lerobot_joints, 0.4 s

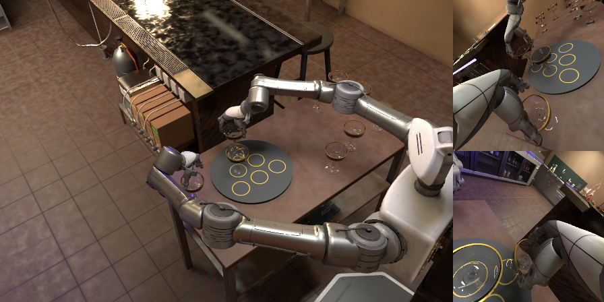R joints 83 28 -63 52 -116 62 -150, 819 -11 144, 0 0 -100, 97 22 0, 81, tips 11 4 134, 25 100 136, 7 103 135, -11 100 131. L joints 84 56 -97 52 -34 59 109, 765 265 149, 0 0 -100, -40 92 0, 104, tips 9 9 133, 25 -111 135, 6 -111 135, -11 -112 131. Torso joints 615. Base. Camera -78 864 1368, 50 -46 -73, -72 -69 -5
{"right_j1.pos": 83.2, "right_j2.pos": 28.0, "right_j3.pos": -62.5, "right_j4.pos": 52.0, "right_j5.pos": -116.0, "right_j6.pos": 61.9, "right_j7.pos": -150.2, "right_grip.pos": 78, "right_thumb_x.pos": 11.0, "right_thumb_y.pos": 4.0, "right_thumb_z.pos": 133.7, "right_index_x.pos": 25.4, "right_index_y.pos": 99.6, "right_index_z.pos": 136.0, "right_middle_x.pos": 6.7, "right_middle_y.pos": 102.9, "right_middle_z.pos": 135.1, "right_ring_x.pos": -11.3, "right_ring_y.pos": 100.4, "right_ring_z.pos": 131.2, "left_j1.pos": 84.2, "left_j2.pos": 55.9, "left_j3.pos": -96.5, "left_j4.pos": 52.4, "left_j5.pos": -34.0, "left_j6.pos": 58.6, "left_j7.pos": 108.5, "left_grip.pos": 100, "left_thumb_x.pos": 8.9, "left_thumb_y.pos": 8.8, "left_thumb_z.pos": 133.4, "left_index_x.pos": 24.9, "left_index_y.pos": -111.1, "left_index_z.pos": 135.3, "left_middle_x.pos": 6.5, "left_middle_y.pos": -110.9, "left_middle_z.pos": 135.3, "left_ring_x.pos": -11.3, "left_ring_y.pos": -111.5, "left_ring_z.pos": 131.3, "t1.pos": 615.0, "forward.pos": 0.0, "left.pos": 0.0, "turn_left.pos": 0.0}

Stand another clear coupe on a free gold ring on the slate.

{"right_j1.pos": 81.9, "right_j2.pos": 27.5, "right_j3.pos": -63.6, "right_j4.pos": 53.2, "right_j5.pos": -117.3, "right_j6.pos": 60.8, "right_j7.pos": -148.1, "right_grip.pos": 64, "right_thumb_x.pos": 9.0, "right_thumb_y.pos": 19.1, "right_thumb_z.pos": 133.9, "right_index_x.pos": 23.9, "right_index_y.pos": 94.8, "right_index_z.pos": 135.9, "right_middle_x.pos": 6.5, "right_middle_y.pos": 95.3, "right_middle_z.pos": 135.0, "right_ring_x.pos": -10.6, "right_ring_y.pos": 97.4, "right_ring_z.pos": 131.4, "left_j1.pos": 84.2, "left_j2.pos": 55.9, "left_j3.pos": -96.5, "left_j4.pos": 52.5, "left_j5.pos": -34.0, "left_j6.pos": 58.6, "left_j7.pos": 108.6, "left_grip.pos": 99, "left_thumb_x.pos": 9.3, "left_thumb_y.pos": 8.3, "left_thumb_z.pos": 134.0, "left_index_x.pos": 24.8, "left_index_y.pos": -111.1, "left_index_z.pos": 135.5, "left_middle_x.pos": 6.5, "left_middle_y.pos": -111.1, "left_middle_z.pos": 135.3, "left_ring_x.pos": -11.4, "left_ring_y.pos": -112.2, "left_ring_z.pos": 131.3, "t1.pos": 615.1, "forward.pos": 0.0, "left.pos": 0.1, "turn_left.pos": 0.0}
